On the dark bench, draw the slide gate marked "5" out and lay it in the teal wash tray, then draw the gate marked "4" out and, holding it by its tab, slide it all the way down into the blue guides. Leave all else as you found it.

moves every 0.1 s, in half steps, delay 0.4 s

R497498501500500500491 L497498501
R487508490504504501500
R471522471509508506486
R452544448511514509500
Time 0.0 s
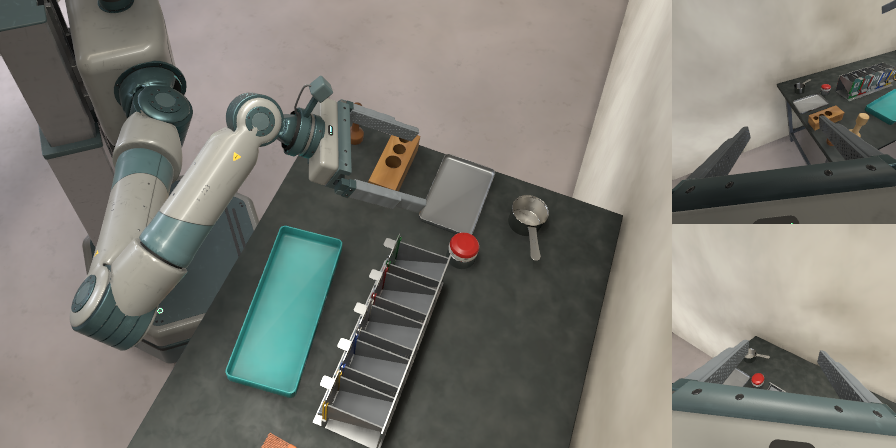C559 R540708399591541502503499400128e429723344 L526737561566550444437497423128e446764646

R438562430514518512489
R435580420514522514500
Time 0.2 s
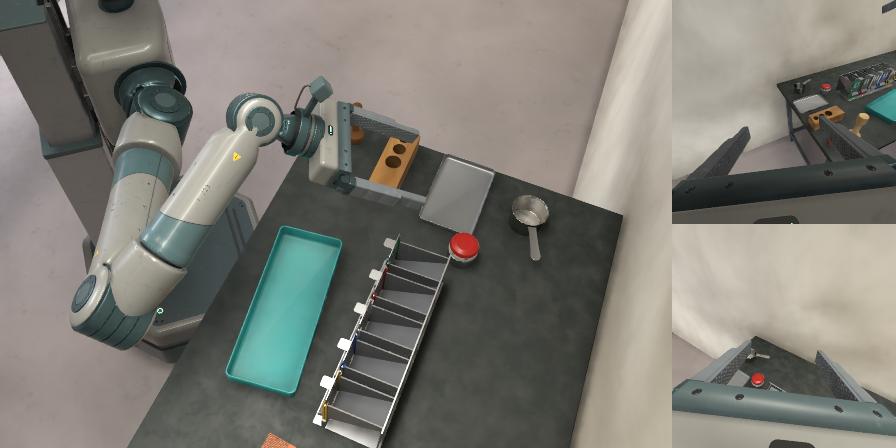C559 R540708399591542502503499400119e429723344 L526736561566550444437497423128e446764646

R440592420510524517489e406518509
R448600421507524520500e422514512
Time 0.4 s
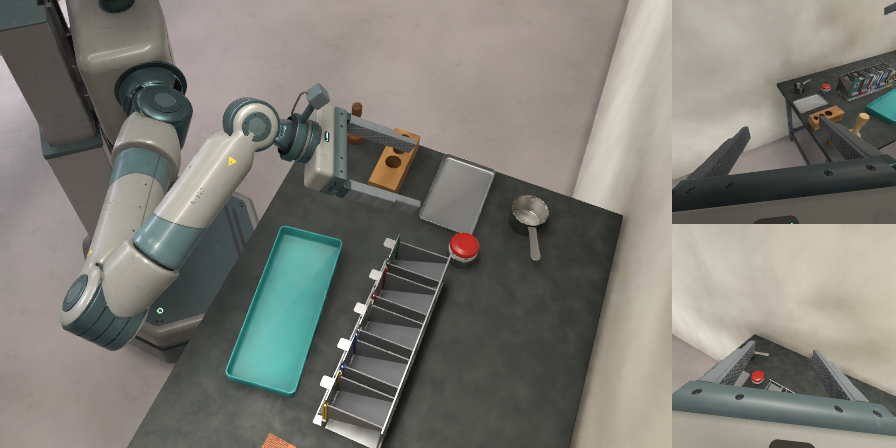C559 R536712395590544500499503400105e421723344 L526737561566550444437497423128e447764646

R455606424504522521492e433512512
R458610427500522522500e445506512
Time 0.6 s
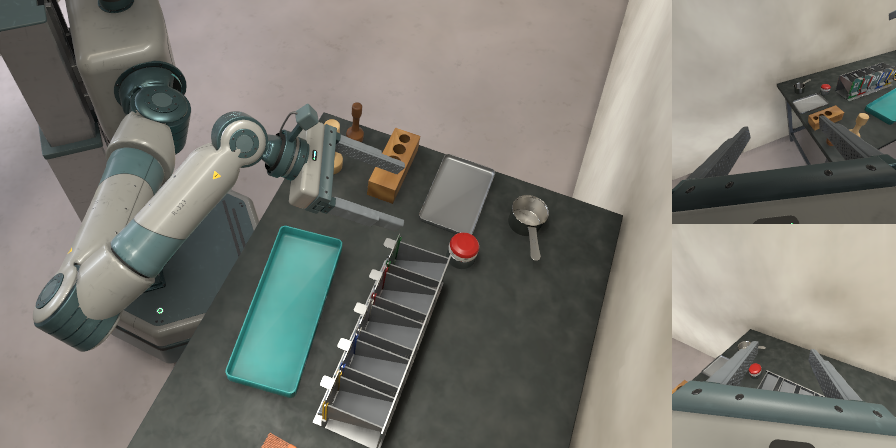C559 R532717389588547498494506400094e416724344 L525736561566550444437497423128e447764646

R462612429497520523492e459500511
R467614433497520525500e474498507
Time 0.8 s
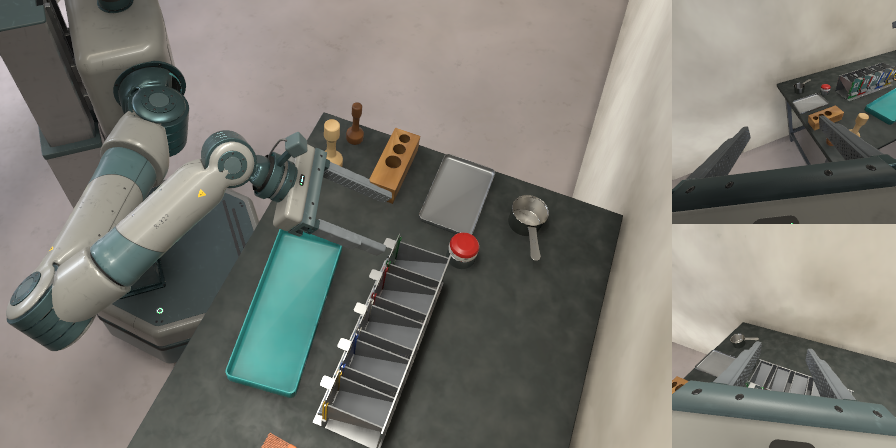C559 R526728380585553491484509402083e402727345 L525736561566550444437497423128e446764646

R472614435497518525497e490496504
R477600445495516522500e497496501
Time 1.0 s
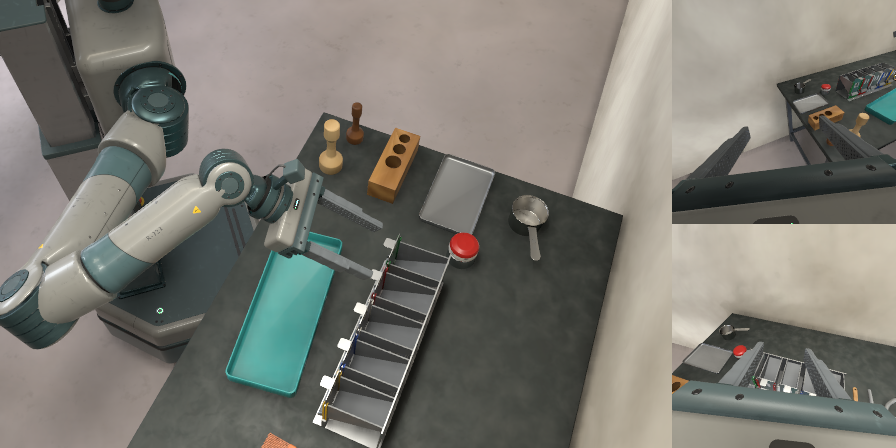C559 R523736375582557488479509403075e399728346 L526737561566550444437497423128e446764646

R482578458495512517500e503496499
R488548476
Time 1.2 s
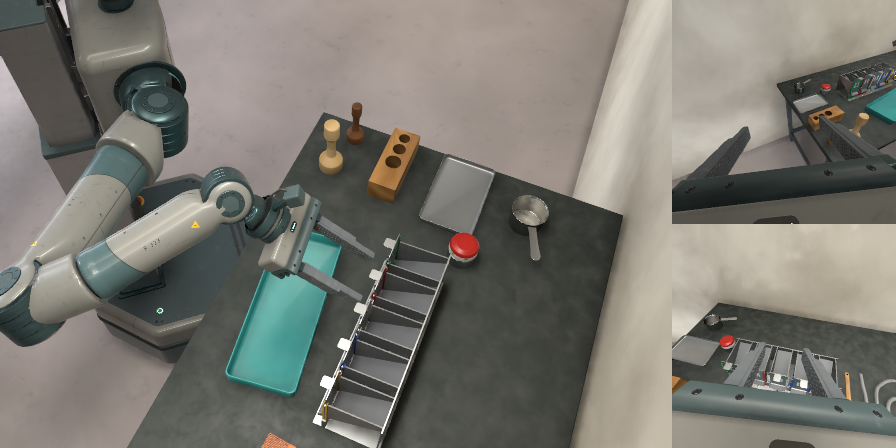C559 R520746368577562482472507404067e395728347 L526736561566550444437497423128e447764646

hold
R494504498
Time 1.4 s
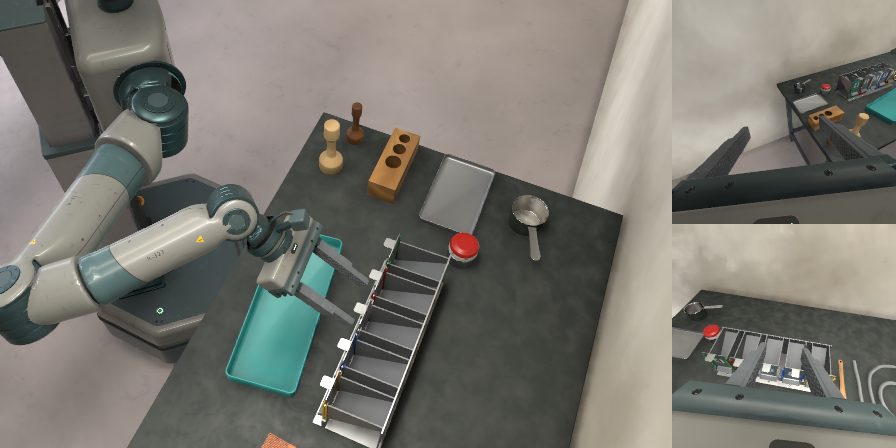C559 R518757362571567478467504406064e393728347 L526736561566550444437497423128e447764646

hold
hold
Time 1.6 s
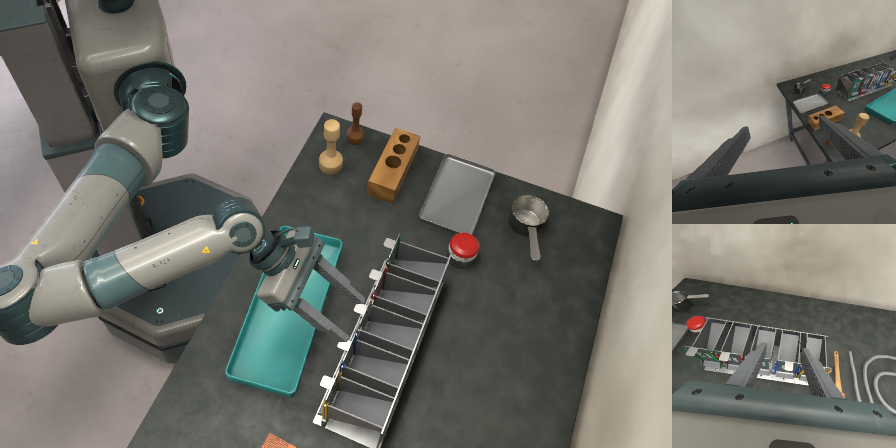C559 R517765358566571474463500407064e393728348 L526737561566550444437497423128e447764646

hold
hold
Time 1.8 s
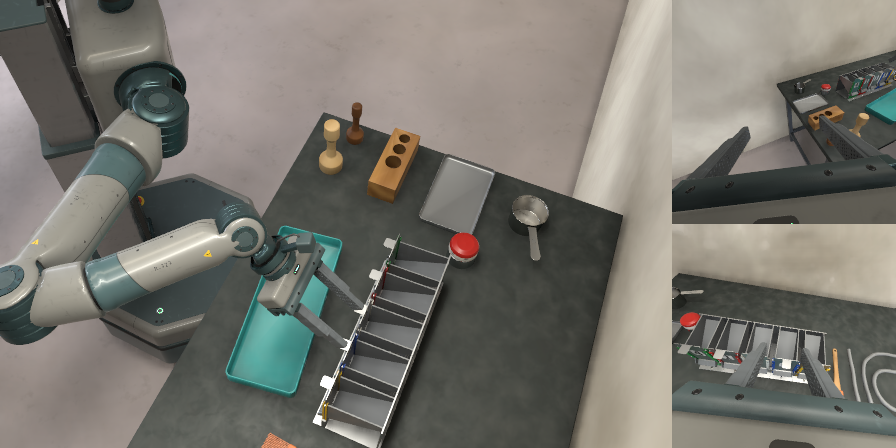C559 R516766358566571474463500407064e392728348 L526736561566550444437497423128e447764646

hold
hold
R497496501
R497494501
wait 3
R494520498502500501488
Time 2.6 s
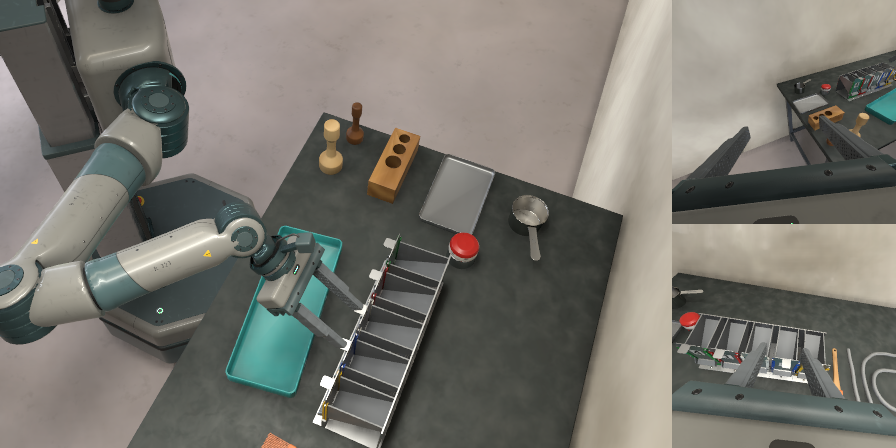C559 R516766358565571474463500407064e392728348 L526736561566550444437497423128e447764646

R490544492502502501477
R490560487e491520501
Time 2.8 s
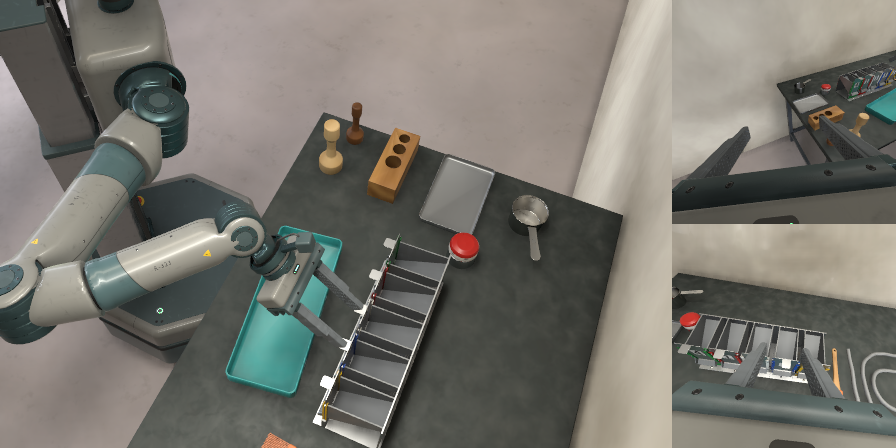C559 R516765358565571474463500407064e392728348 L526736561566550444437497423128e447764646

R490562487500502500495e489522500
R492552493e498522499
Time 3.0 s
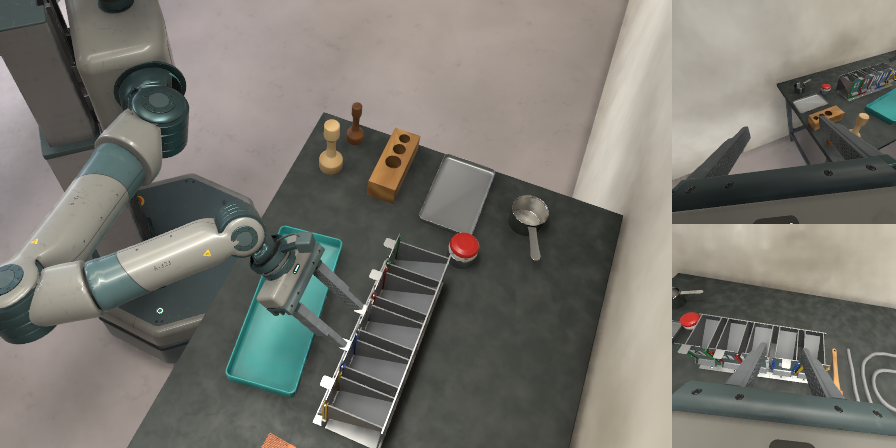C559 R516766357565571474463500407061e392728348 L526736561566550444437497423128e447764646

R494542498
R497524501
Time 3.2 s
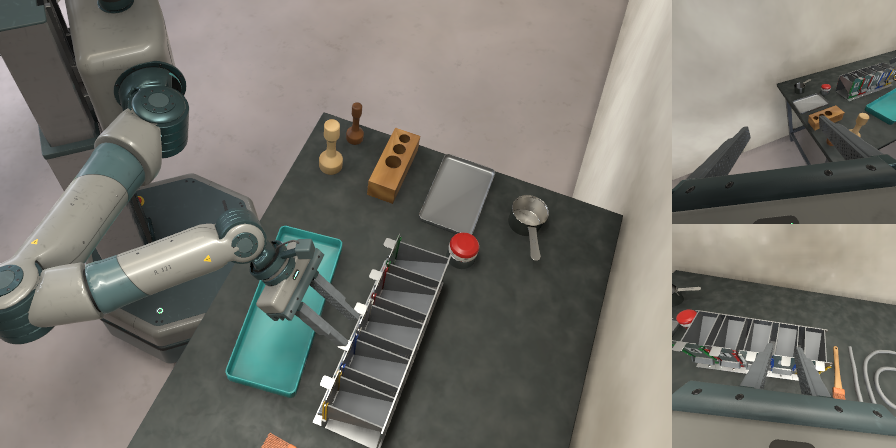C559 R516771356565571474462500407041e392728348 L526737561566550444437497423128e447764646

hold
hold
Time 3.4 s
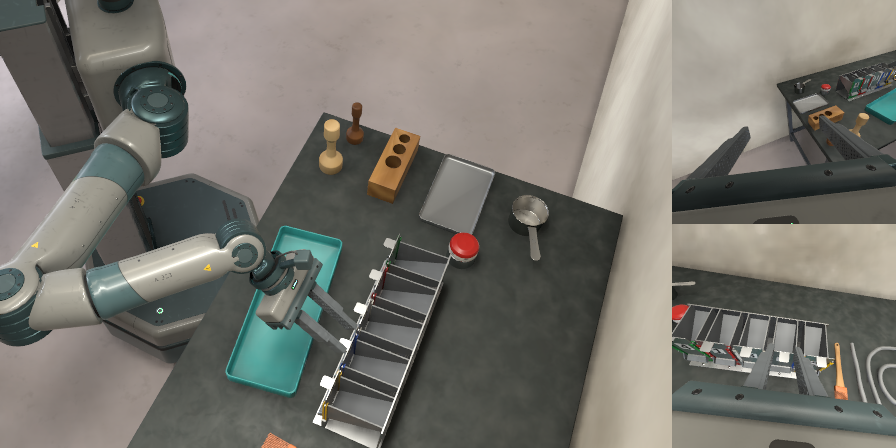C559 R515778355565571474462500408036e390732348 L526736561566550444437497423128e447764646

hold
R497496501500500500464
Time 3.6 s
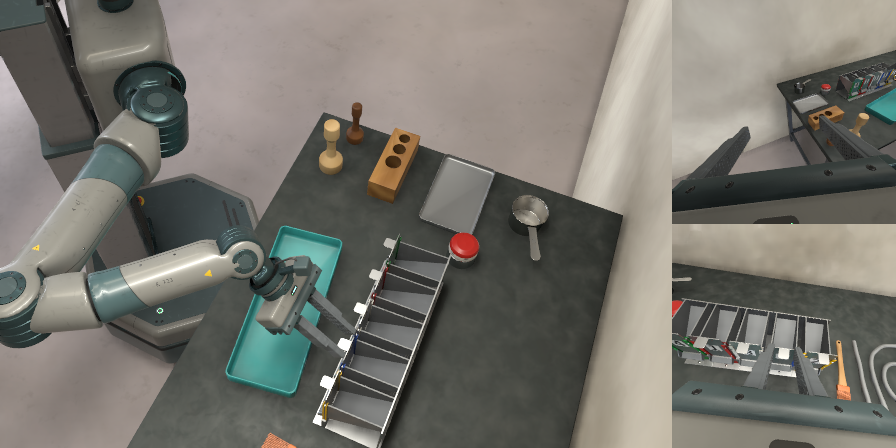C559 R515780355565571473462500408036e390732348 L526736561566550444437497423128e446764646

hold
hold
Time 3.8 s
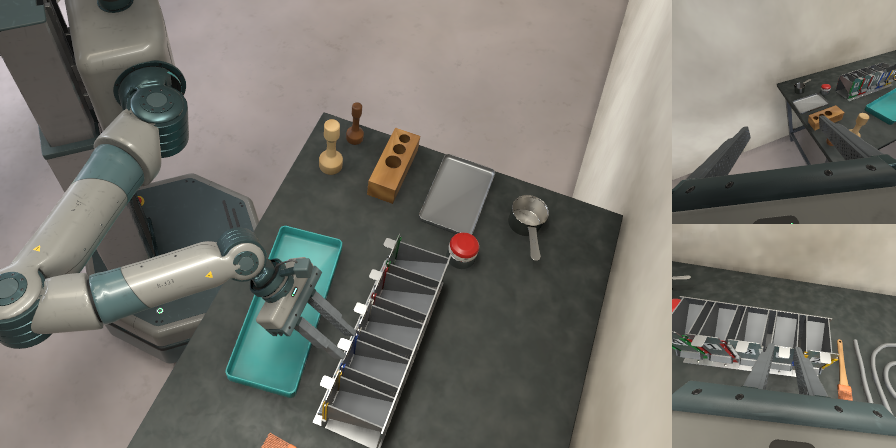C559 R515781355565571474462500408036e390733348 L526737561566550444437497423128e446764646

R497498501
R497496501
R497482501
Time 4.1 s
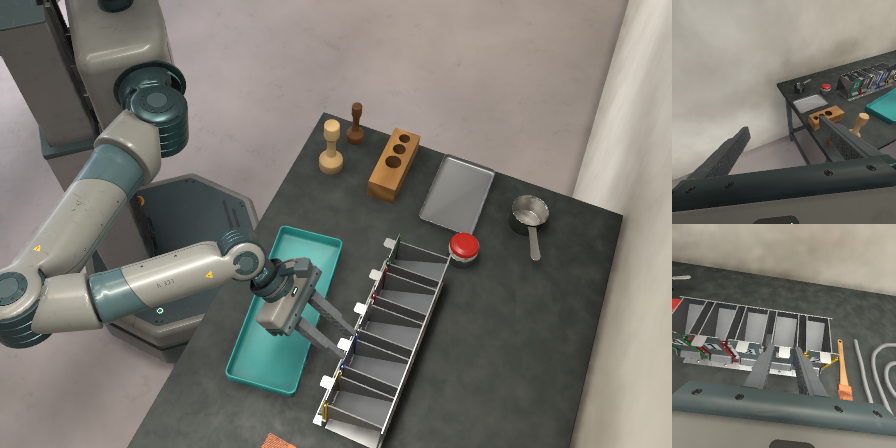C559 R515781355565571473462500408020e390733348 L526737561566550444437497423128e446764646

R497462501
R497434501e506478502
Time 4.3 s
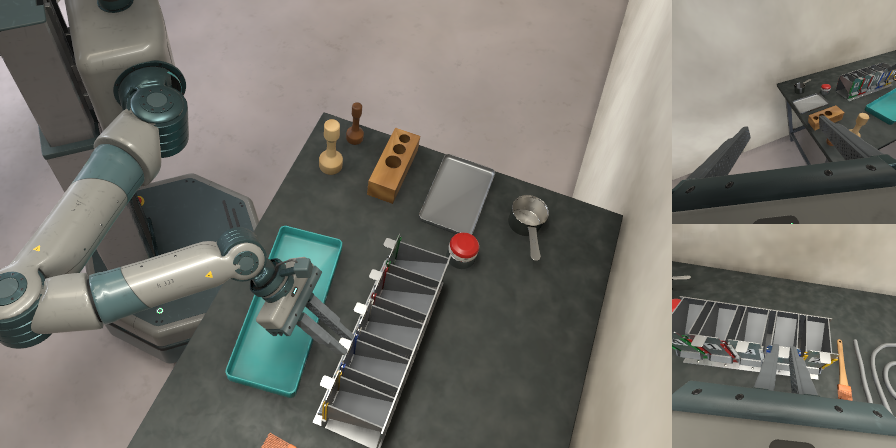C559 R515781355565571474462500408019e390733348 L526736561566550444437497423128e446764646

R497414501e506474502
R497398501e507468503
R497394503496500500500e514464502
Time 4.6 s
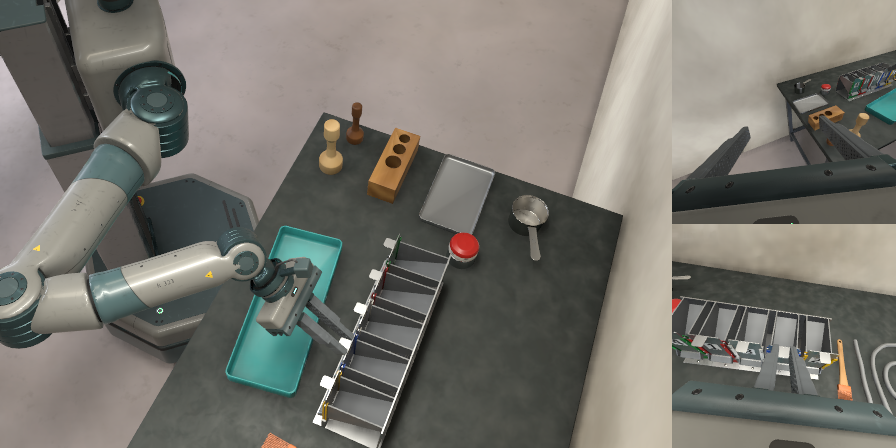C559 R515779355565572474462500408019e390731348 L526737561566550444437497423128e446764646

R493412512483500510500
R488440523466502521500
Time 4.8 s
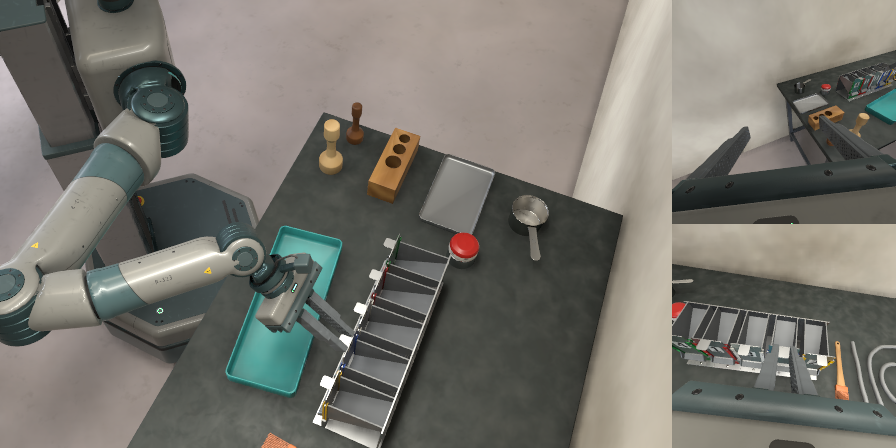C559 R515773355564572474462500408019e390729348 L526737561566550444437497423128e446764646

R485480537452502533500
R481510546449500542500
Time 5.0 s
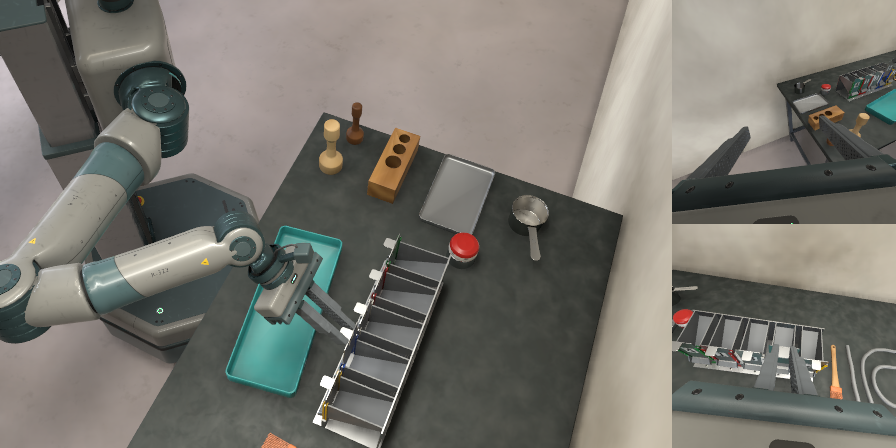C559 R515767355564572474462500408019e391727348 L526737561566550444437497423128e446764646

R478528549452500550500e647436499
R476534549459500554500e670474495
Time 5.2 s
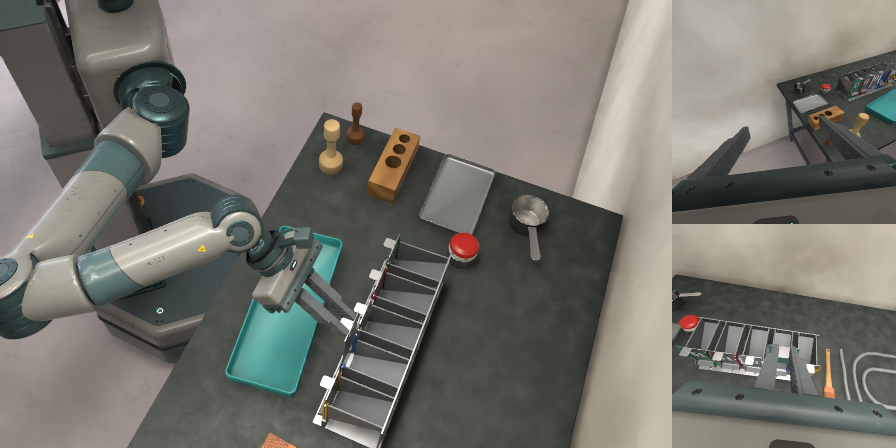C559 R514756356562573469462493408019e396719348 L525736561566550444437497423128e446764646

R474538548465496561500e676504496
R471542546469490565500
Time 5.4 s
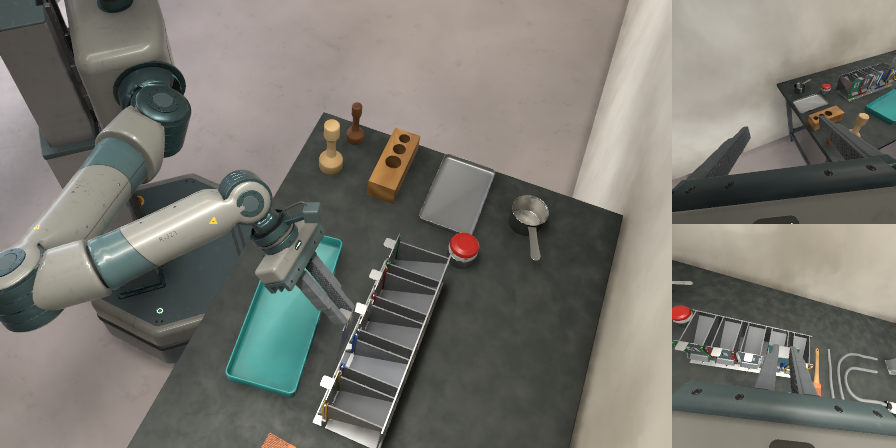C559 R513755360553573457463475411019e405711348 L525736561566550444437497423128e446764646

R469544544477486562500
R471542540484482556500e611516514
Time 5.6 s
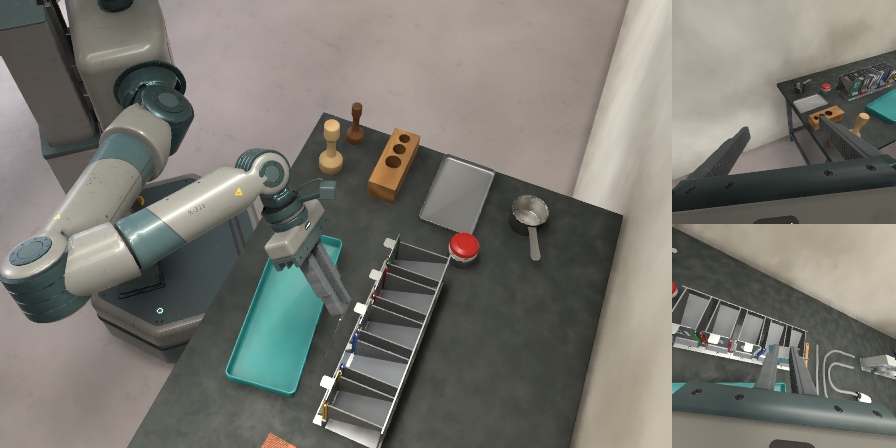C559 R511758364542573446469456416019e420707348 L526737561566550444437497423128e447764646

R471540536489480554500e586494522
R470544537493474555500e576484526
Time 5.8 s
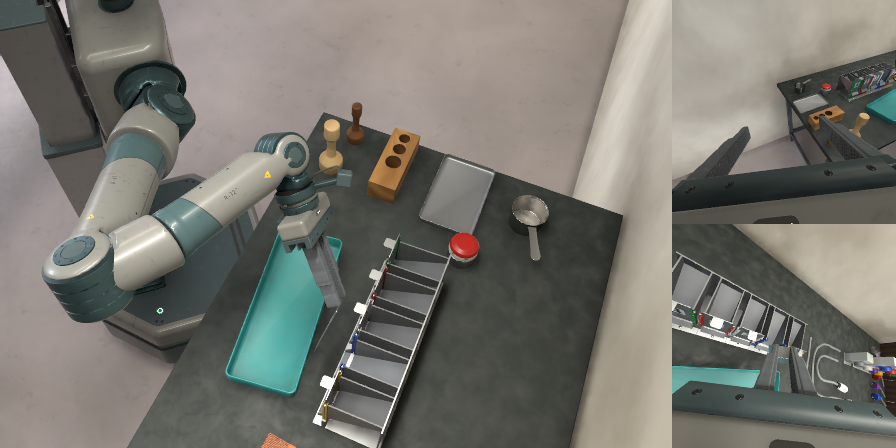C559 R510761367532574440476445420019e428708348 L526737561566550444437497423128e447764646

R467550539496470559500e572484529
R467556539499466562500e569464538
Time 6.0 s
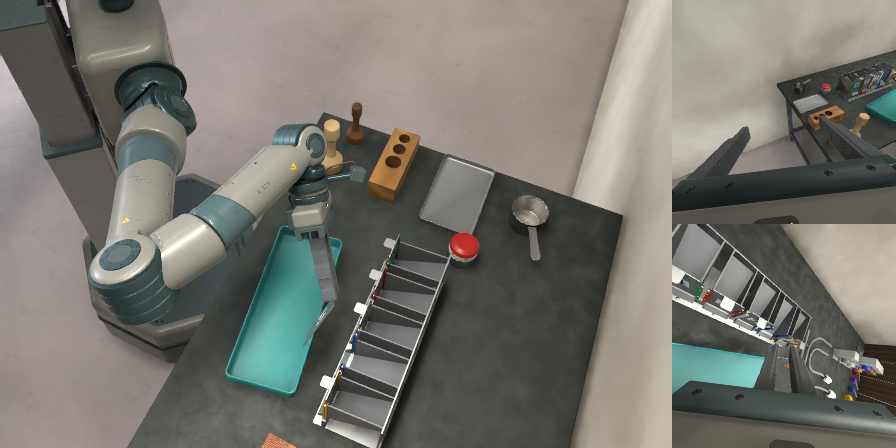C559 R507766372517574435496434425019e446710349 L526737561566550444437497423128e447764646

R465558538501462563500e566434555
R465558538503460562500e569412571
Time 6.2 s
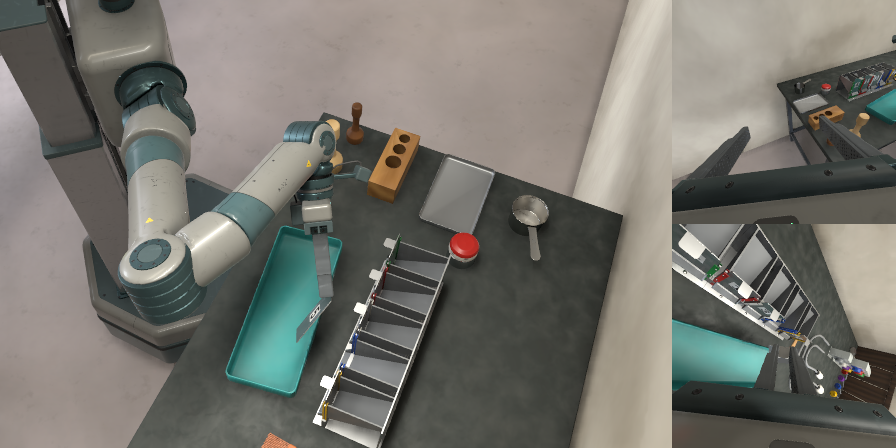C559 R504770375509573433512432428019e453708352 L526736561566550444437497423128e446764646

R463560539508458561500e572410583
R464560537509456562500e574436579
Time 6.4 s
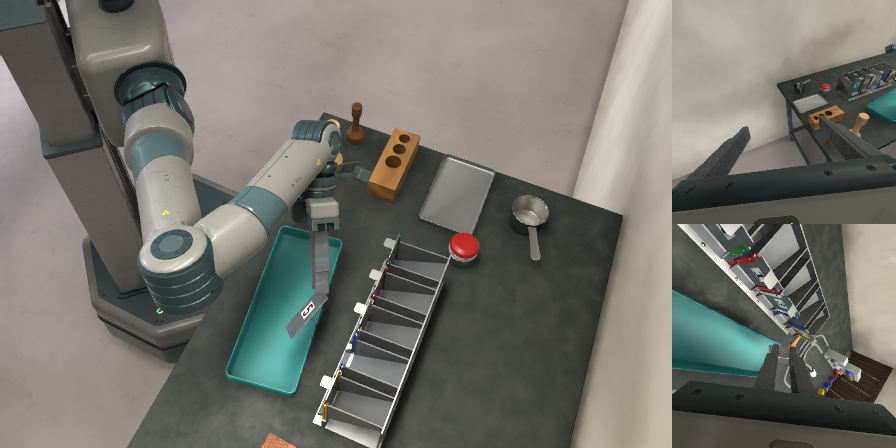C559 R502775379502573432532435431019e459706355 L525736561566550444437497423128e446764646

R465560533510454560500e572478557
R466560531512456556500
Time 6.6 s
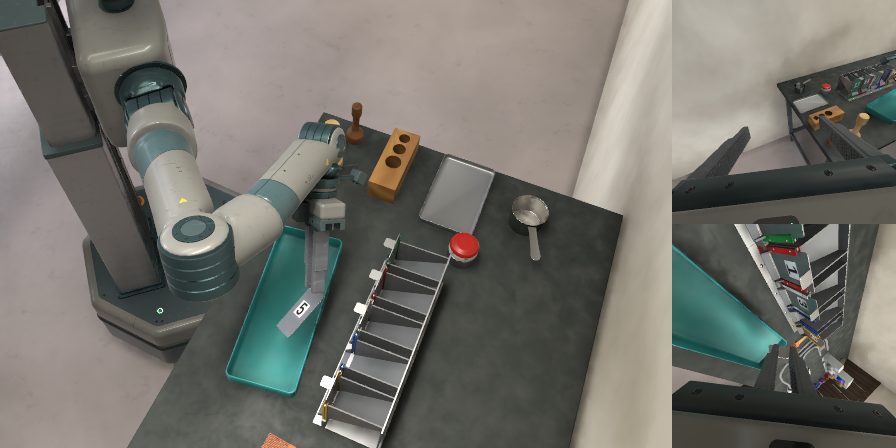C559 R499780382495573431552443436019e465698361 L526737561566550444437497423128e447764646

R467558528511458552500
R474548522511466543500
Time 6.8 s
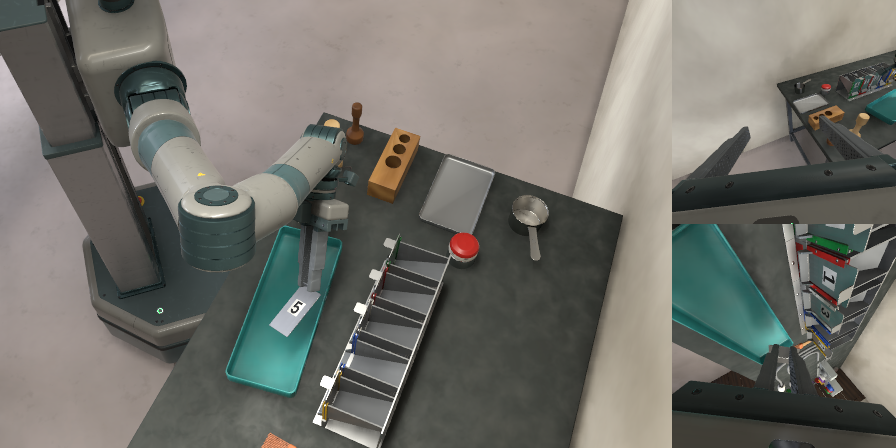C559 R496786386490572432570456444019e472691369 L526736561566550444437497423128e446764646

R481532516507474531500
R487516510504486517500
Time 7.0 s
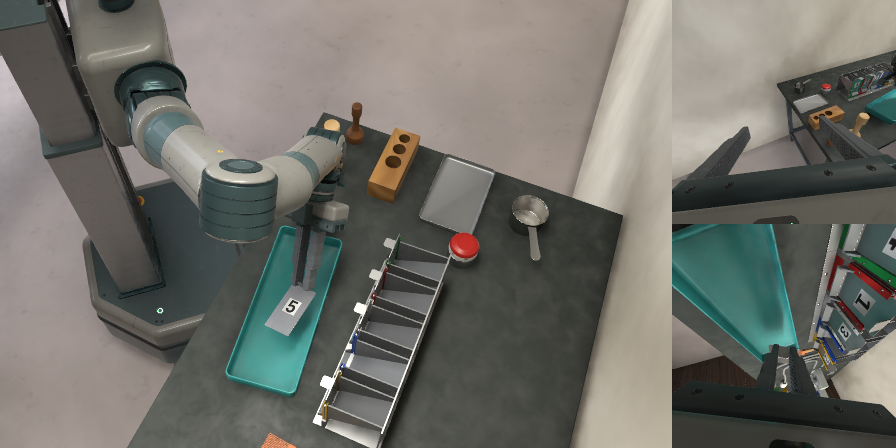C559 R493791389486572432585473454019e478692373 L526737562566550444437497423128e447764646

hold
hold
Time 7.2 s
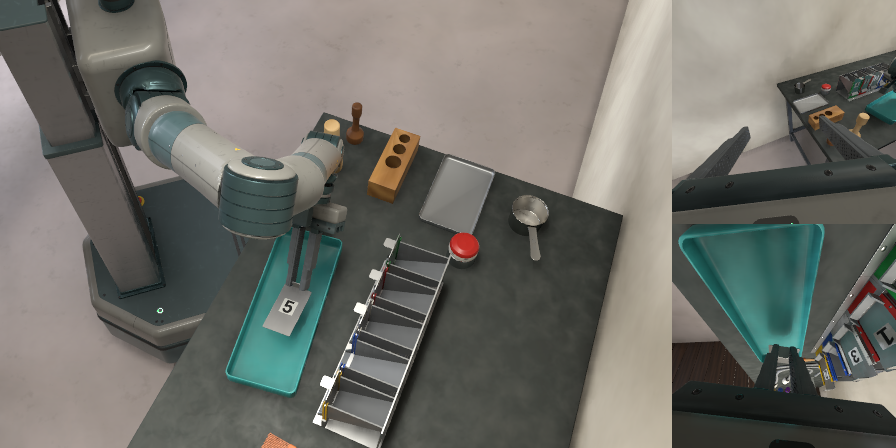C559 R491796391484572432591485463019e481693374 L526736561566550444437497423128e447764646

hold
R498516499
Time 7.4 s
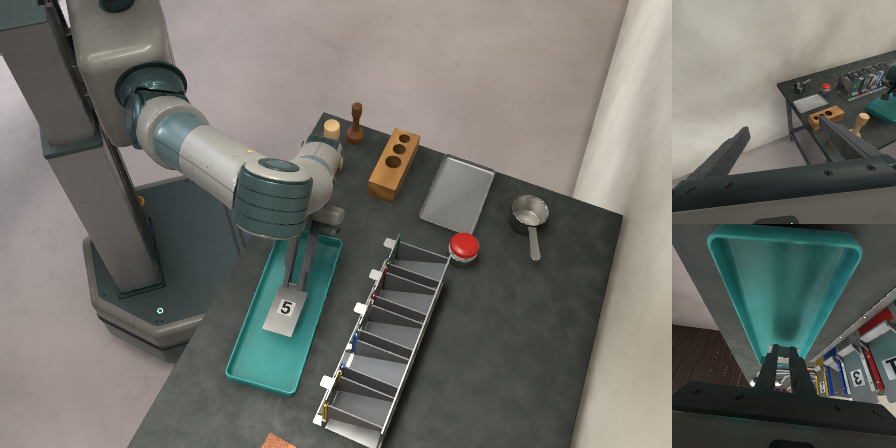C559 R489799392482571432596497471019e485696375 L526737561566550444437497423128e447764646

R498536499
R498548499
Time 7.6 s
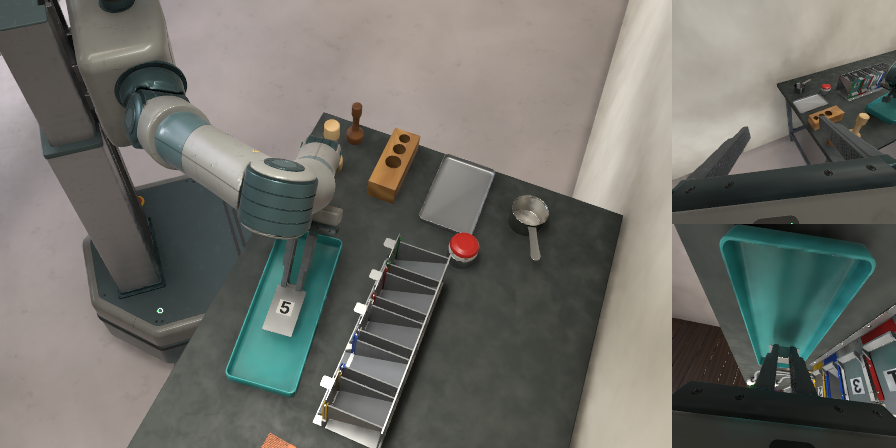C559 R488800393482571432596500474019e486696376 L526736561566550444437497423128e447764646

R498546499
R498538499500500500500
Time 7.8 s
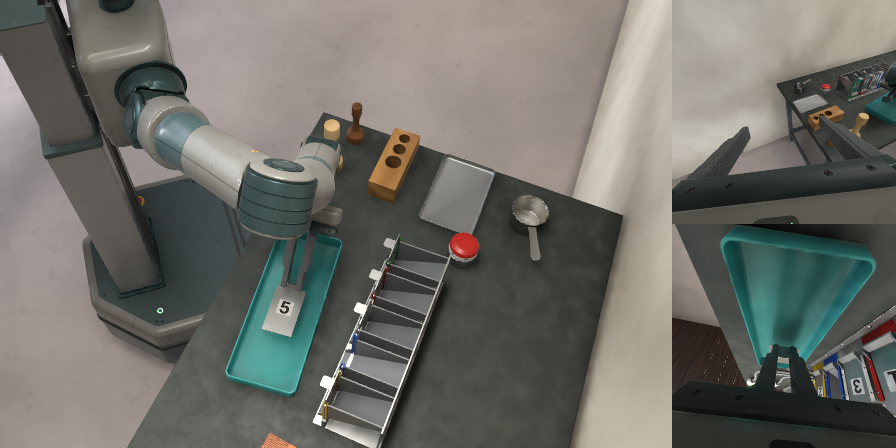C559 R488801393482571432596500473019e487697376 L525736561566550444437497423128e447764646

R498528499
hold
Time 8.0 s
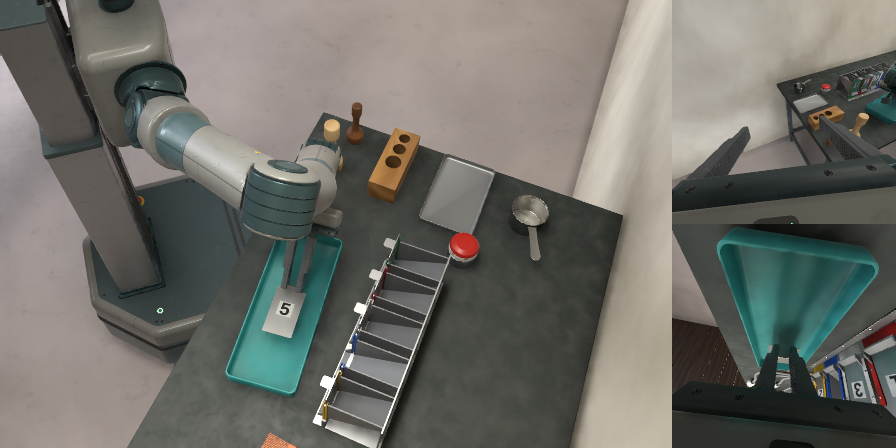C559 R488803393482571432596500473019e488698376 L525736561566550444437497423128e446764646

R497504501
hold
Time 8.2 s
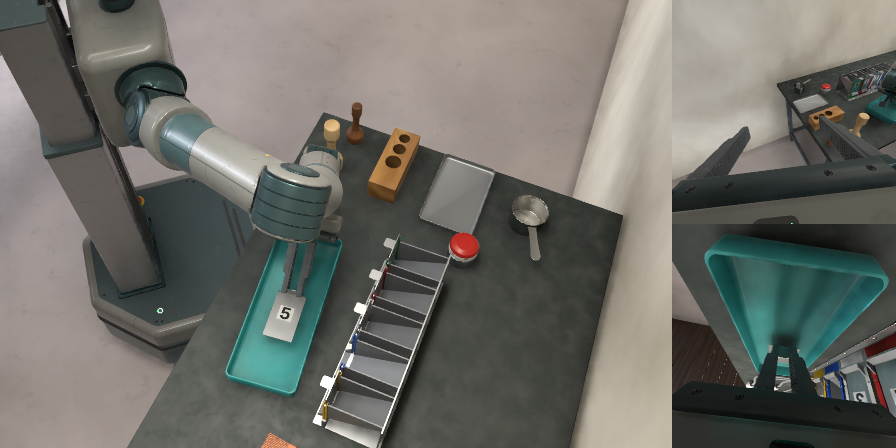C559 R488809392481571432596500473019e493703378 L526737561566550444437497423128e447764646

R497498501
hold
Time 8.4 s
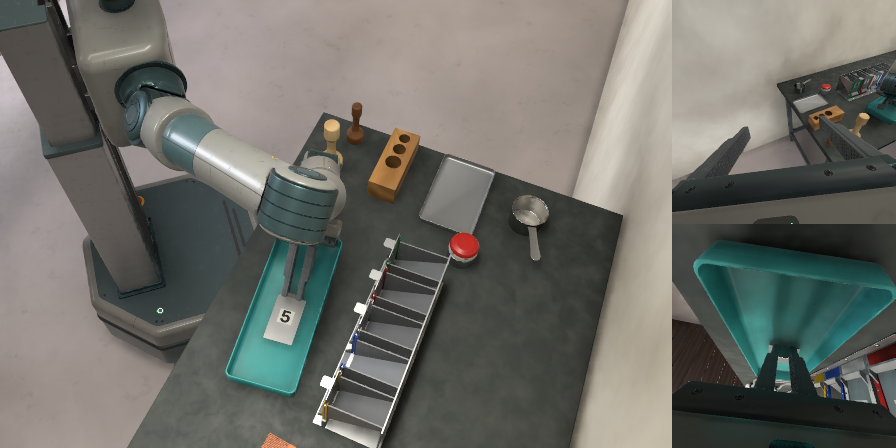C559 R488812392481571432596500473019e494704378 L526736561566550444437497423128e447764646

hold
hold
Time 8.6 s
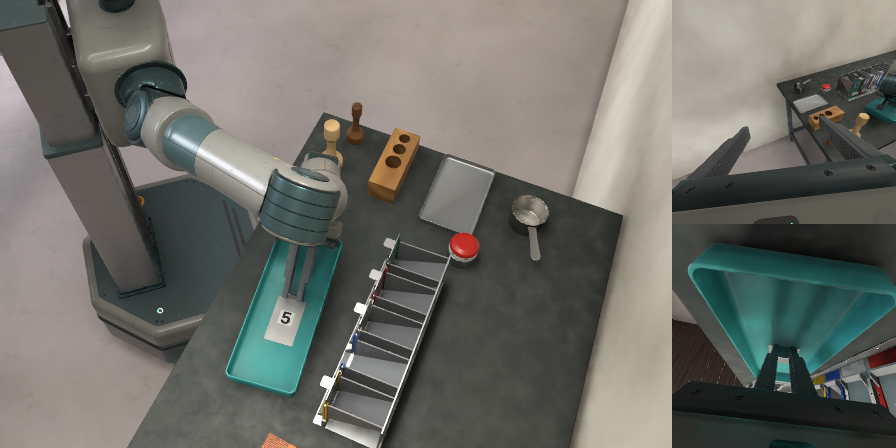C559 R488812392481571432596500473019e494704378 L526736561566550444437497423128e447764646

R497498501500500500519
hold
hold
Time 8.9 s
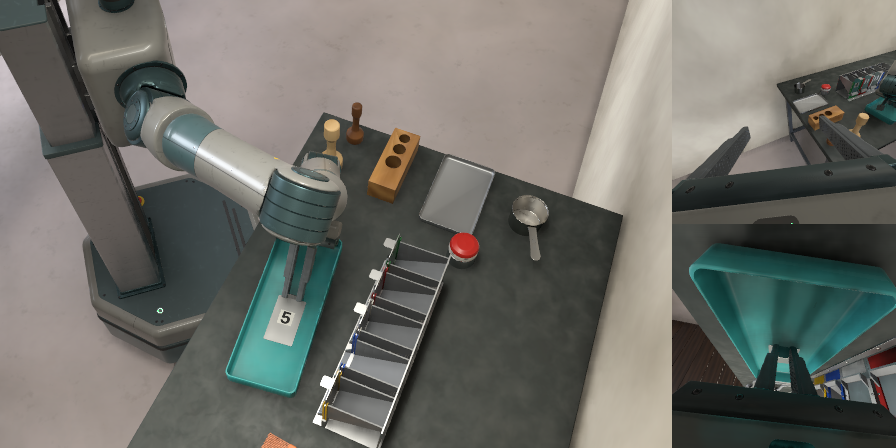C559 R488812392481571432596500473019e494704378 L525736561566550444437497423128e447764646

R498498499
hold
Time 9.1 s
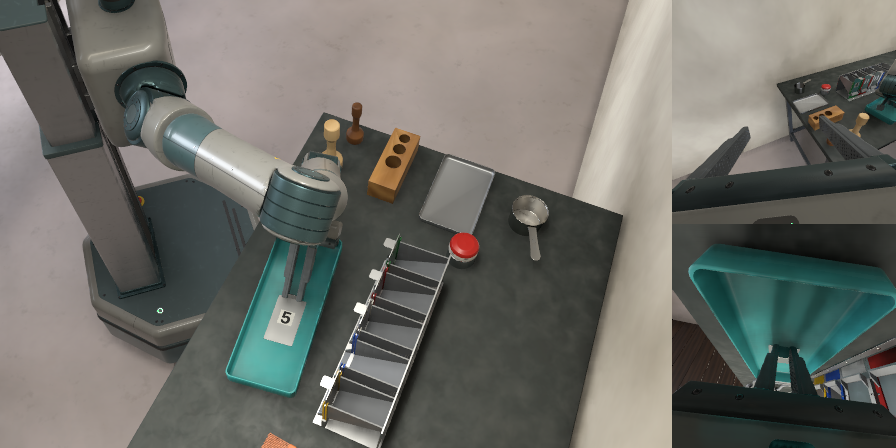C559 R488812392481571432596500473030e494704378 L526736561566550444437497423128e446764646

hold
hold
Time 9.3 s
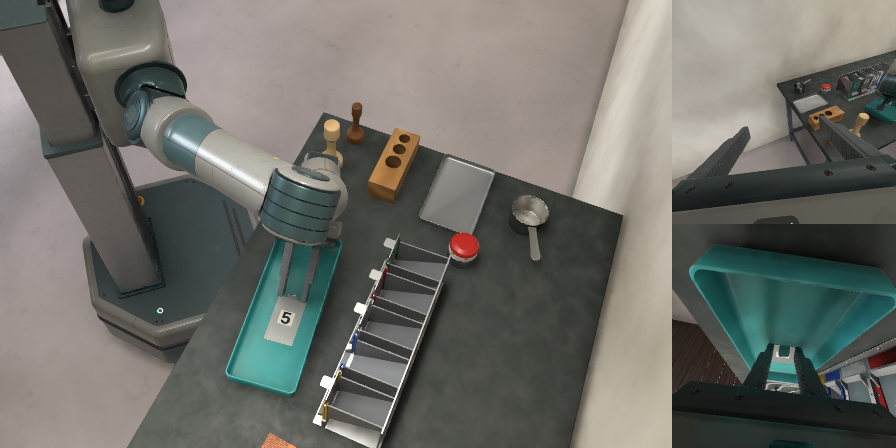C559 R488812392481571432596500473038e494704378 L526737561566550444437497423128e446764646

R497470501
R502442501500504496500
R513418499500516478500e437450475
R527414496499530461500e427450468
R536424495498542447500e428460469
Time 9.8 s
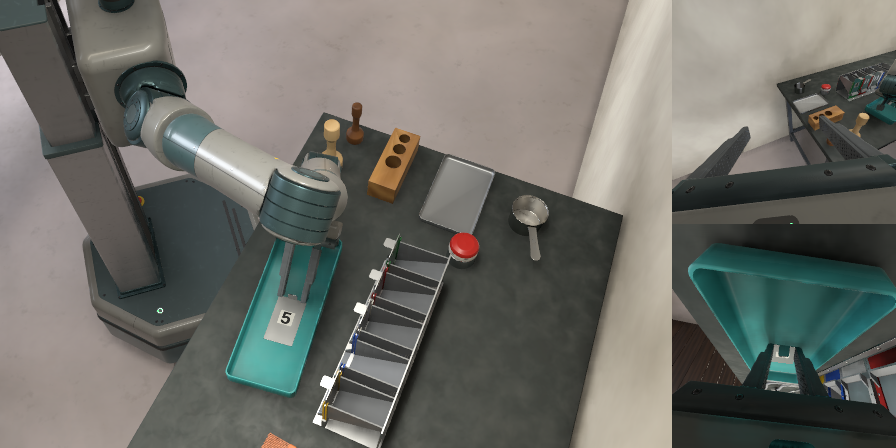C559 R488812392481571432596500473038e493703378 L526737561566550444437497423128e446764646

R542436493497548443500e439468475
R543448494500552442500
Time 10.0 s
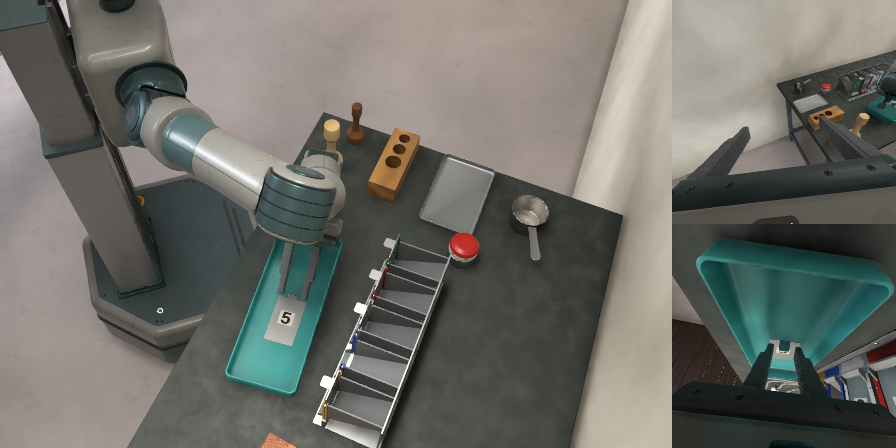C559 R489806392482571433596498472038e488699376 L526737561566550444437497423128e447764646

R543450494502552442500
R545450495503552443500
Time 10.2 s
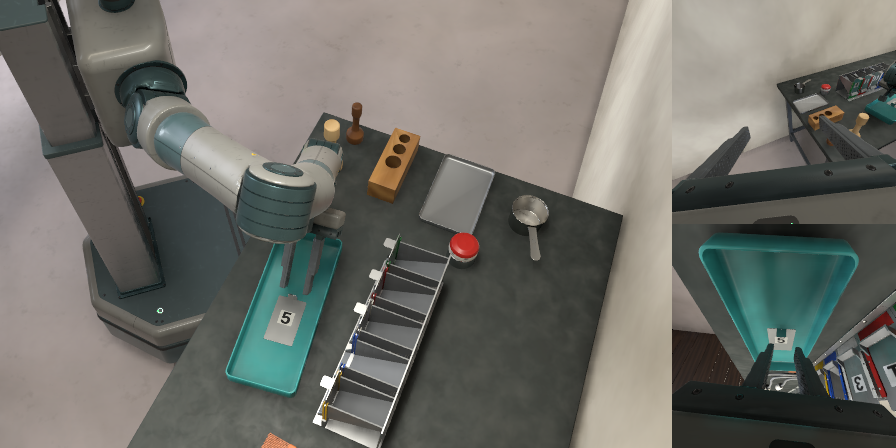C559 R491800392484573434593489465038e484696374 L525736561566550444437497423128e446764646

R545450496505552444503
R547452502505550444500
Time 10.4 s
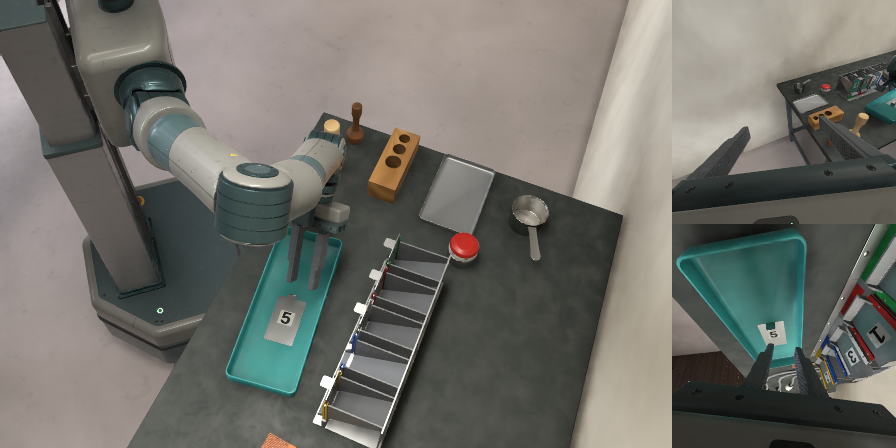C559 R495794392487576436584473452038e477693371 L525736561566550444437497423128e446764646

R549454507506548442500
R555458514508544438500
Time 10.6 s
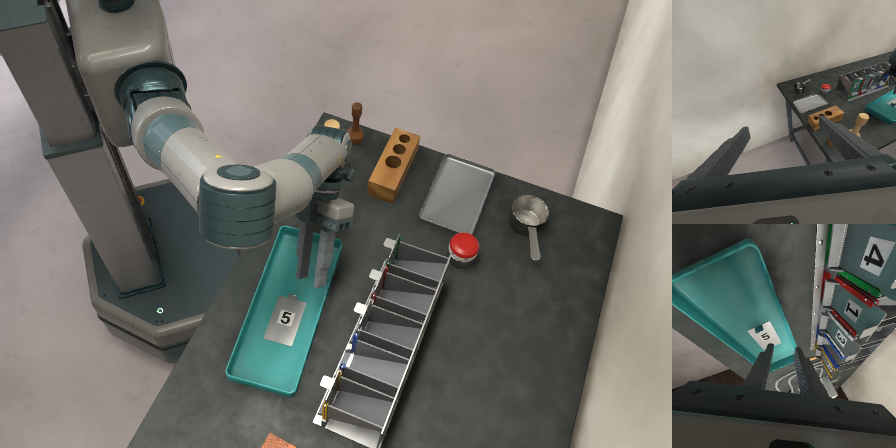C559 R500789391492579439564457436038e470691367 L526737561566550444437497423128e447764646

R557460519509540435506
R559464526514534432500
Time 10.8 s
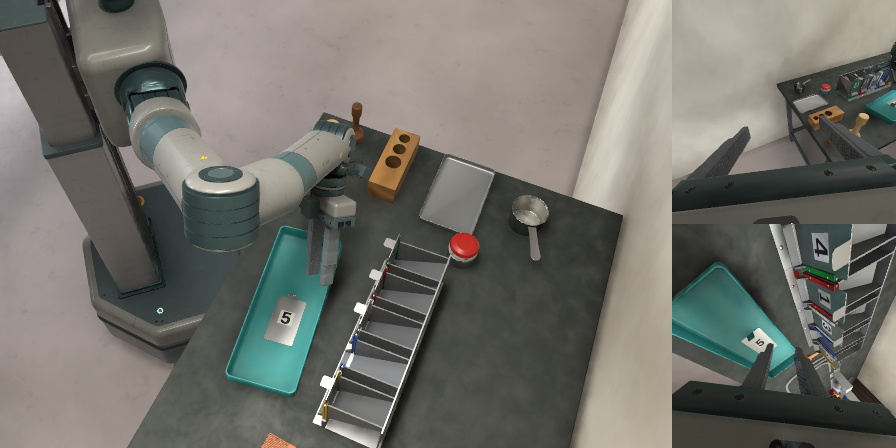C559 R503785391495581441549451428041e467690367 L526736561566550444437497423128e447764646

R560466533519530432505
R562472540527524433500
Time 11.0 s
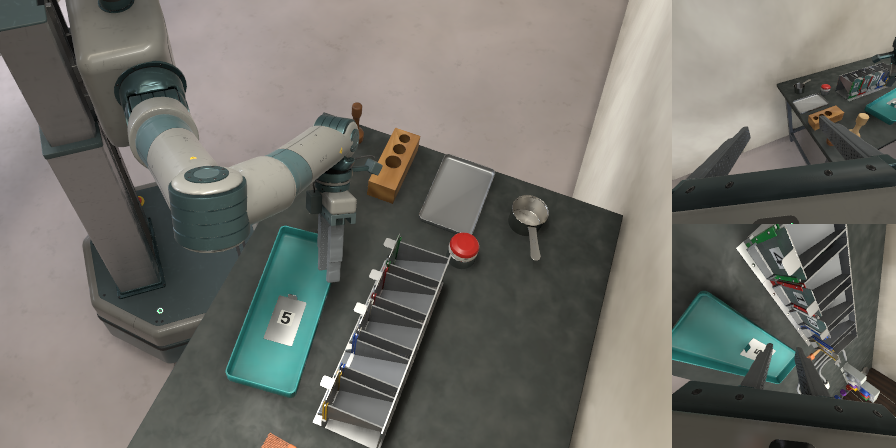C559 R509780391502583444522445420041e463689366 L526736561566550444437497423128e447764646

R562476544532518435506e482556460
R560480550540512438500
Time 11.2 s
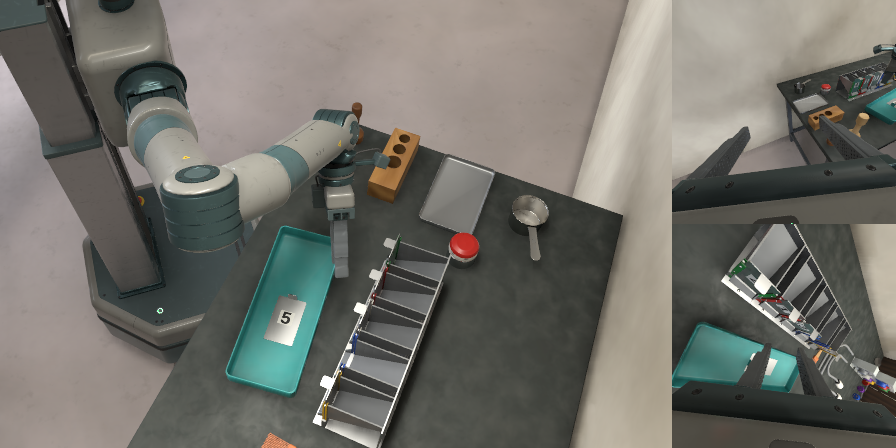C559 R513778393510583445506444417047e462688365 L526737561566550444437497423128e447764646

R554484552544506444500
R542488545541502458500
